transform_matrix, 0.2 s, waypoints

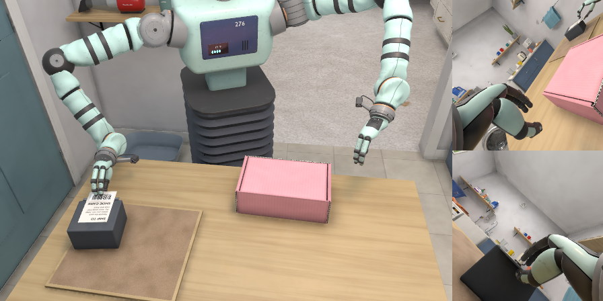R 448 -456 91, 81 -18 -56, 55 -12 83, 16, tips 13 25 104, 18 53 105, 4 54 105. L 563 247 151, 21 -22 -95, -66 68 -31, 30, tips 13 -18 104, 18 -61 105, 3 -61 105. Base. Camera 1314 -254 843, -78 14 -61, 21 98 -5
right matrix: 0.216 0.551 0.806 0.448 0.976 -0.122 -0.178 -0.456 0.001 0.825 -0.564 0.091; gripper: 0.016; thumb: 0.013 0.025 0.104; index: 0.018 0.053 0.105; middle: 0.004 0.054 0.105
left matrix: -0.718 -0.663 0.214 0.563 -0.696 0.683 -0.220 0.247 0.000 -0.307 -0.952 0.151; gripper: 0.030; thumb: 0.013 -0.018 0.104; index: 0.018 -0.061 0.105; middle: 0.003 -0.061 0.105
base: 0.000 0.000 0.000

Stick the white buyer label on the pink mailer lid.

right matrix: 0.216 0.551 0.806 0.449 0.977 -0.123 -0.177 -0.456 0.001 0.825 -0.565 0.093; gripper: 0.010; thumb: 0.013 0.028 0.104; index: 0.018 0.049 0.105; middle: 0.004 0.050 0.105
